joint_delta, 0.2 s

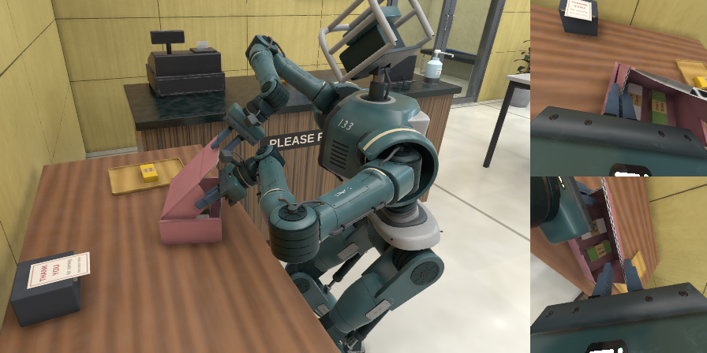R joints 124 18 -100 120 -106 84 12, 441 -16 217, 71 -1 -70, 70 1 71, 22. L joints 84 37 -90 129 -153 92 95, 492 101 118, 84 1 -54, 5 -100 6, 2. Torso joints 283. Base. Camera 417 917 615, -10 -88 -46, -99 10 2

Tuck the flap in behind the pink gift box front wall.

R496498496500494498504500 L499500499500498500501528
